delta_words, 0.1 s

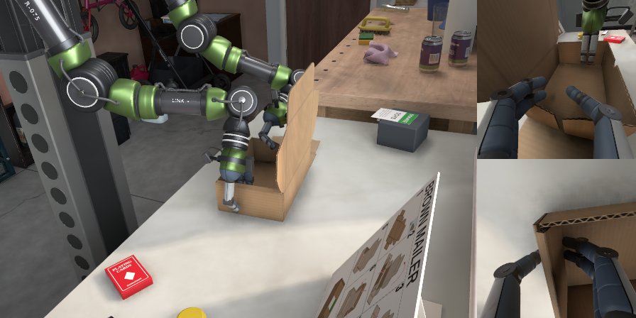R -46 581 821, 1 100 2, 40 -2 91, 16, tips 0 -16 143, 12 17 144, -12 17 144. L 74 524 1009, -2 31 -95, -97 21 9, 30, tips 0 24 145, 12 -24 146, -12 -23 146. Base. Camera 607, -4 49 87, 100 8 0

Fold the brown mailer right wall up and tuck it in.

R down 4 near 1 tipaway 1 close 16t500512497i500495499m500493499 L left 1 down 5 tipleft 1 open 2t500501500i500500500m500498501 B500500500
